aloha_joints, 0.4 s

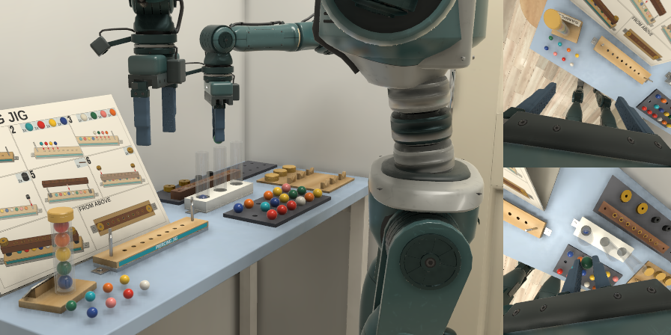R joints 50 62 -62 112 71 -90 22, 404 -293 169, 0 0 -100, 39 -92 0, 20. L joints 107 35 -115 114 -83 71 -105, 399 122 250, 0 0 -100, 0 -100 0, 110. Torso joints 507. Base. Camera 48 1101 431, 19 -95 -23, -98 -20 0
[1.872, 0.610, -2.003, 1.992, -1.443, 1.242, -1.833, 1.00, 0.878, 1.079, -1.073, 1.952, 1.239, -1.565, 0.389, 0.18, 0.507, 0.000, 0.000, 0.000]

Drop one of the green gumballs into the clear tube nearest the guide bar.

[1.872, 0.610, -2.003, 1.992, -1.443, 1.242, -1.833, 1.00, 0.906, 0.972, -1.085, 1.817, 1.204, -1.576, 0.349, 0.16, 0.507, 0.000, 0.000, 0.000]
